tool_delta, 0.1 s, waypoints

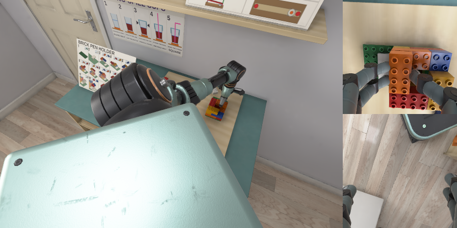R 296 845 -320, 0 100 0, 2 0 100, 126, tips 0 -75 146, 12 74 147, -12 74 147. L 289 709 569, 2 100 3, -44 4 -90, 25, tips 0 21 144, 12 -21 146, -12 -20 146. Base. Head 71 55. Camera 1588, 0 82 57, 100 0 0

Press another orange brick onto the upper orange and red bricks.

R500499500500500501500i500500500m500500500 L500502520503499500486t500469484i500526489m500527488 B500500500 E499500
